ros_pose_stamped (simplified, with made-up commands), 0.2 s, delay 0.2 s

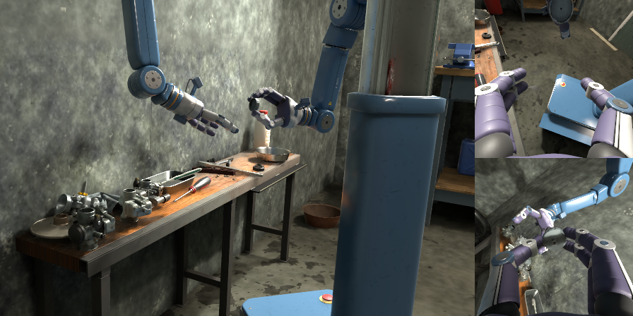R 349 115 303, -24 95 20, 53 -4 84, 28, tips 0 -24 145, 12 22 146, -12 21 146. L 317 217 246, 16 -85 -50, -95 -27 16, 85, tips 0 52 145, 12 -51 147, -12 -50 147. Camera -862 554 460, 93 -30 -23, -30 -95 5
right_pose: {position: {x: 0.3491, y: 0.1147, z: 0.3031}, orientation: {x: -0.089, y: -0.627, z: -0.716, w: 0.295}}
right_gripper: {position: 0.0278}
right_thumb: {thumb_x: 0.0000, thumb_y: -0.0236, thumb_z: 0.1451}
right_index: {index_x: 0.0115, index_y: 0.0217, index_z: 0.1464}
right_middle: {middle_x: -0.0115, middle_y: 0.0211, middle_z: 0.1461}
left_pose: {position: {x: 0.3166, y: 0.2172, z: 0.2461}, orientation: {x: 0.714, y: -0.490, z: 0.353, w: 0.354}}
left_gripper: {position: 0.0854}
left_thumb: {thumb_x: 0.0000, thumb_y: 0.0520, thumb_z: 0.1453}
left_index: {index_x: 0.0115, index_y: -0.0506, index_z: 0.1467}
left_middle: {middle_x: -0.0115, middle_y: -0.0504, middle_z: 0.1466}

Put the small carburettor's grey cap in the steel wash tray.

right_pose: {position: {x: 0.3490, y: 0.1147, z: 0.3031}, orientation: {x: -0.089, y: -0.627, z: -0.716, w: 0.295}}
right_gripper: {position: 0.0129}
right_thumb: {thumb_x: 0.0000, thumb_y: 0.0035, thumb_z: 0.1341}
right_index: {index_x: 0.0115, index_y: -0.0012, index_z: 0.1374}
right_middle: {middle_x: -0.0115, middle_y: 0.0010, middle_z: 0.1383}
left_pose: {position: {x: 0.3270, y: 0.1907, z: 0.3007}, orientation: {x: 0.747, y: -0.283, z: 0.342, w: 0.495}}
left_gripper: {position: 0.0853}
left_thumb: {thumb_x: 0.0000, thumb_y: 0.0518, thumb_z: 0.1453}
left_index: {index_x: 0.0115, index_y: -0.0506, index_z: 0.1461}
left_middle: {middle_x: -0.0115, middle_y: -0.0507, middle_z: 0.1466}
